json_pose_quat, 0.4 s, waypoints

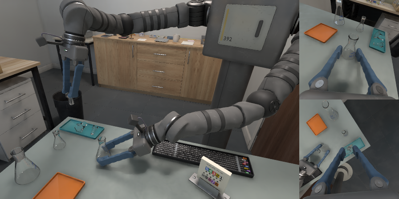R 678 -388 187, 26 -2 -96, -7 -100 0, 26. L 694 -206 20, 55 -69 -47, -78 -62 0, 48. Camera 949 153 470, -71 -51 -49, -60 80 4
{"right": {"position": [0.678, -0.388, 0.187], "rotation": [0.005, 0.991, -0.034, 0.132], "gripper": 0.026}, "left": {"position": [0.694, -0.206, 0.020], "rotation": [0.224, 0.772, -0.372, 0.464], "gripper": 0.048}}

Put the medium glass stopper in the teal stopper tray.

{"right": {"position": [0.672, -0.447, 0.115], "rotation": [0.017, 0.985, -0.118, 0.127], "gripper": 0.000}, "left": {"gripper": 0.038}}
